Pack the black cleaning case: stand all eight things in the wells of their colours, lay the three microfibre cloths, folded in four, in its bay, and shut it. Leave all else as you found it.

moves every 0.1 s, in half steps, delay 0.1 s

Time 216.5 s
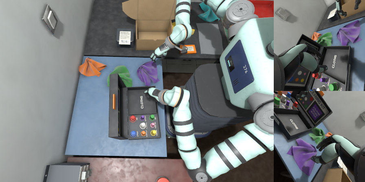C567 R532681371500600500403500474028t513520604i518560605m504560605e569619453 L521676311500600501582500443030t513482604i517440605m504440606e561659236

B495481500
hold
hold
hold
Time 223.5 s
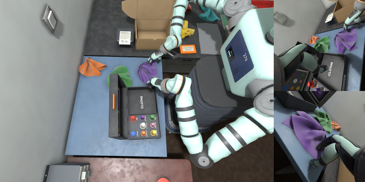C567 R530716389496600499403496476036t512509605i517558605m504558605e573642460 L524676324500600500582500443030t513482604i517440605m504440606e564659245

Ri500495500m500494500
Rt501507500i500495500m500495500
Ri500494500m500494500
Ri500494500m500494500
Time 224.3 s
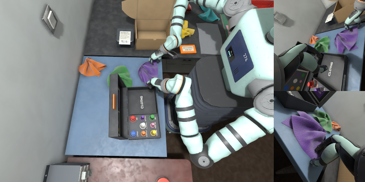C567 R531716389496600499403496476023t512510605i518546606m504545606e573642460 L524676324500600500582500443030t513482604i517440605m504440606e564659245

Rt501511499i500494498m500494499
Rt501512499
Rt501512499
hold
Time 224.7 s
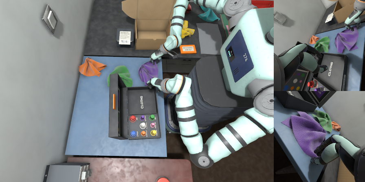C567 R530716389496600499403495476013t512514605i518539605m504539605e573642460 L524676324500600500582500443030t513482604i517440605m504440606e564659245

Rt501510500
hold
Rt500509499
Rt501511499i500503501
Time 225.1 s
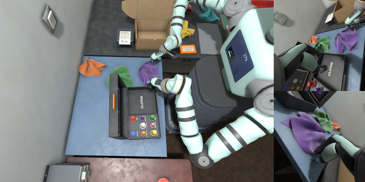C567 R531716388495600499403495476005t512520605i518538604m504538605e573642460 L524676324500600500582500443030t513482604i517440605m504440606e564659245

Rt500511499
Ri500503501
Rt501510499
Rt501511499
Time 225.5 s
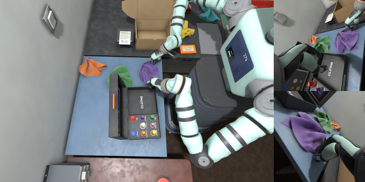C567 R531716388495600499403495476001t512526606i518541605m504538605e573642460 L524676324500600500582500443030t513482604i517440605m504440606e564659245

hold
Rt501512499
hold
Rt502520494i499491497m501495498
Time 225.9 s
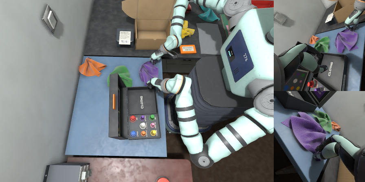C567 R531716388495600499403495476001t512528607i518543606m503540606e573642460 L524676324500600500582500443030t513482604i517440605m504440606e564659245

Rt503531488i498484493m501491495
Rt504537483i498479490m501489493
Rt504538483
hold
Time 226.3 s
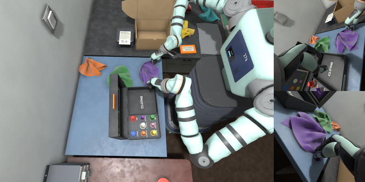C567 R530716388495600499403495476000t512529607i518541605m503540606e573642460 L524676324500600500582500443030t513482604i517440605m504440606e564659245

hold
hold
hold
hold
hold
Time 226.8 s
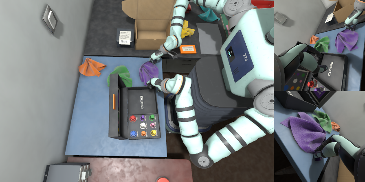C567 R530716388495600499403495476000t511529607i517540605m503541606e573642460 L524676324500600500582500443030t513482604i517440605m504440606e564659245

hold
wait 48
R503508503
R503504503
R502498504
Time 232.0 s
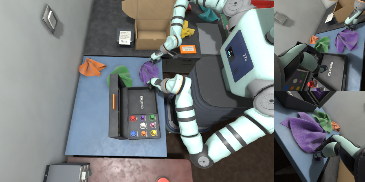C567 R530716388495600499403495476000t511530607i517541605m503540606e573642460 L524676324500600500582500443030t513482604i517440605m504440606e564659245

R500492503
R501484501
R503478500
R500472503
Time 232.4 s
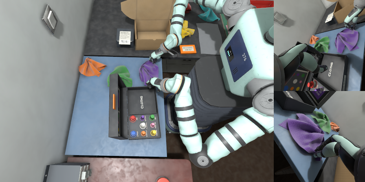C567 R530713389495600499403495476000t512530607i517541605m503541606e574641461 L524676324500600500582500443030t513482604i517440605m504440606e564659245

R497468503501500499500e493464504
R496466504500500497500
R493464504500500497500i498481490
R492462506501500496500
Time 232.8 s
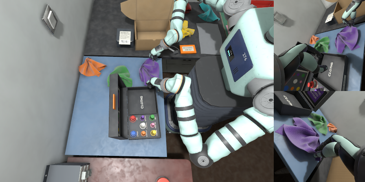C567 R529705390496600499403496476000t512530607i517541605m503541606e573635462 L524676324500600500582500443030t513482604i517440605m504440606e564659245

R493464507
R493464507500500497500
R494466506
R494470506501500499500
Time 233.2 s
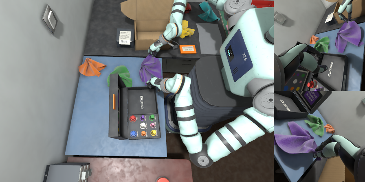C567 R527696392499600499403498476000t512530607i518541605m503541606e573627463 L524676324500600500582500443030t513482604i517440605m504440606e564659245

R496476504503500497500
R497482503
R499490501
hold
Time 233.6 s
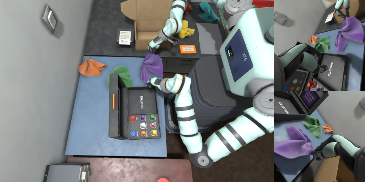C567 R526691393500600500403500476000t511530607i518541605m503541606e574623464 L524676324500600500582500443030t513482604i517440605m504440606e564659245

hold
R503502500
hold
hold
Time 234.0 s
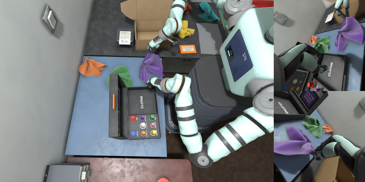C567 R526691393500600500403500476000t511530607i518541605m503541606e574622464 L524676324500600500582500443030t513482604i517440605m504440606e564659245

hold
hold
hold
R503504500
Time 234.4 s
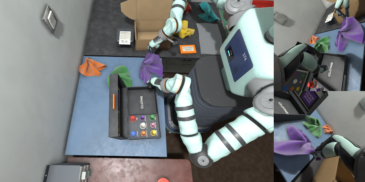C567 R526691393500600500403500476000t511530607i518541605m503541606e574622464 L524676324500600500582500443030t513482604i517440605m504440606e564659245

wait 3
R501500499
hold
R501498499
R500494494
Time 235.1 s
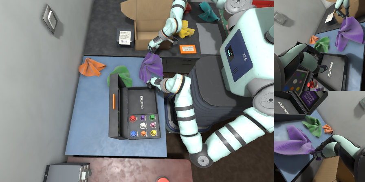C567 R526691393500600500403500476000t511530607i518541605m503541606e574622464 L524676324500600500582500443030t513482604i517440605m504440606e564659245

R498484487
R495472482
R492460476
R491452472
